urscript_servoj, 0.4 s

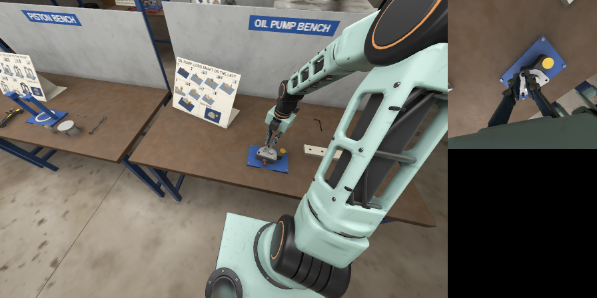R joints 10 28 17 113 -12 41 -137, 475 29 97, 0 0 -100, -49 -87 0, 14. Torso joints 395. Base. Camera -9 151 671, 56 13 -82, 22 -98 0
servoj([0.1748, 0.4961, 0.2914, 1.9642, -0.2088, 0.7144, -2.3844])
rq_move(230)
set_torso([0.395])
set_base([0.000, 0.000, 0.0000])

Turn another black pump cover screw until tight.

servoj([0.2416, 0.5307, 0.3753, 1.9755, -0.2997, 0.6938, -2.7000])
